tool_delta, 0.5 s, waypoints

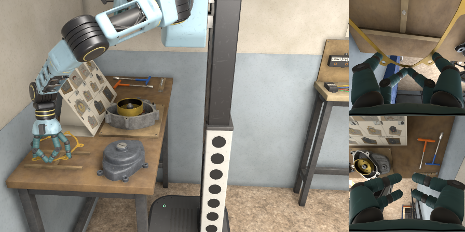R -245 314 1493, 1 100 -1, 5 1 100, 16, tips 19 -16 109, 19 16 109, -19 16 109, -19 -16 109. L -413 605 832, 1 96 -27, 100 0 5, 96, tips 19 57 132, 19 -55 132, -19 -4 129, -19 7 130. Base. Camera 1520, 0 47 88, 100 0 0

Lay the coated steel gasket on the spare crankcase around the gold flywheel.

R500500500500500500501t500500500i500501500m500500500r500500500 L533556458479499426485t500482502i500528501m500521488r500478488
